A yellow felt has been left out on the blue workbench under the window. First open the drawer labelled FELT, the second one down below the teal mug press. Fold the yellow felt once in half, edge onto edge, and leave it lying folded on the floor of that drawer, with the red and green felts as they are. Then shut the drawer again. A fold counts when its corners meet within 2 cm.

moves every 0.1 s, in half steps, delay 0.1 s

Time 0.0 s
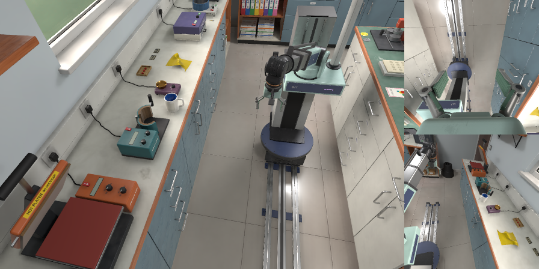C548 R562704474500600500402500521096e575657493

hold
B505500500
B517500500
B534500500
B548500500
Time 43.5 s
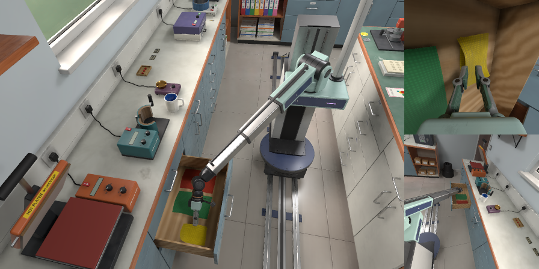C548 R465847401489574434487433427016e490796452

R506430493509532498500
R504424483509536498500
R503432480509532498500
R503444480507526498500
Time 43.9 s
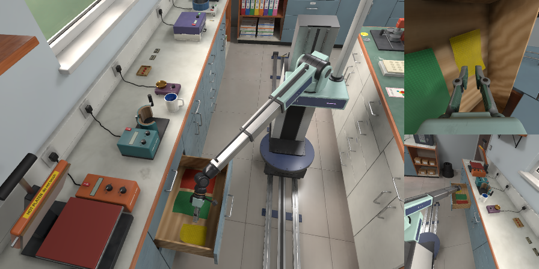C548 R466837401480577440475436427016e495786450

R501464488
hold
R501492496500504500500
hold
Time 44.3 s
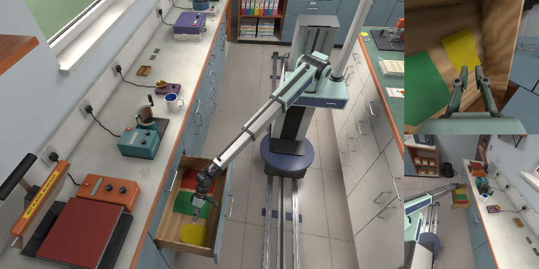C548 R467831399475579444468438428016e499778446

hold
R500500500
R498502500500500500497
R488508489498506501500
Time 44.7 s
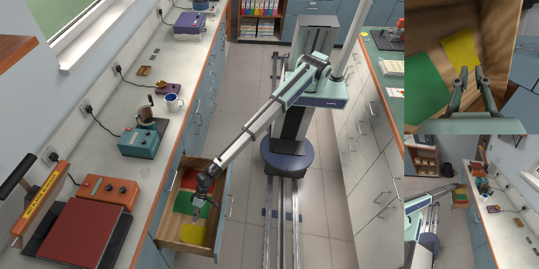C548 R467831399475579444468438428016e499778446

R474518473497514503495
R456532452495524505500
R441542438492532506500
R431548427490538506500
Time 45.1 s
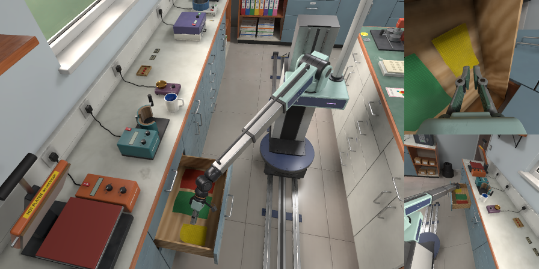C548 R464833395471578444464437431008e498781442

R429552427490540506492
R438552433490536506500
R451552447492530506500
R467552465495520505500
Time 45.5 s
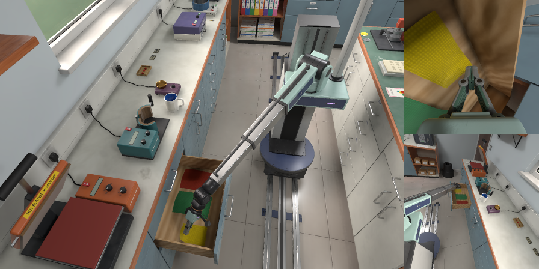C548 R453841385458574448453433442000e494790430

R481554479
R490554489
R497552495
R499536498
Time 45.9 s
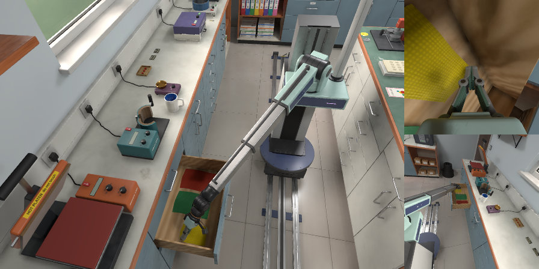C548 R449849380452572450450431448000e493799424

R500516498
R500488500500500498500
R503464503
R518438509503500495500
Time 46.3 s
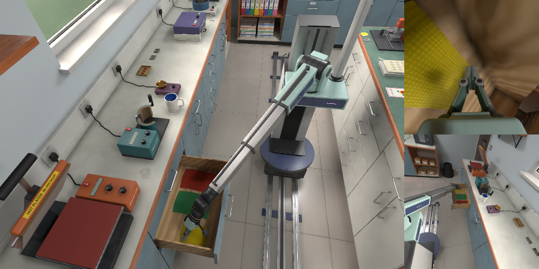C548 R449852380452572450450431448000e493802424

R535420517505500495500
R560408525508500494500
R576402533508500494500
R586398538508500492500
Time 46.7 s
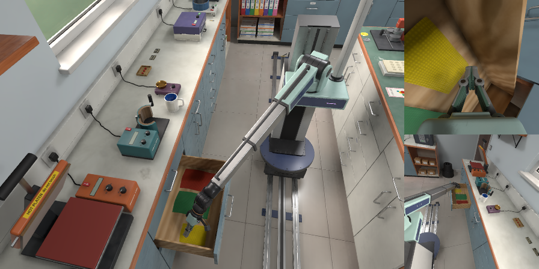C548 R454840382454575452448434446000e496791425

R589400540508500492500
R585404539508500492500
R580412536508500494500
R567426531506500493500
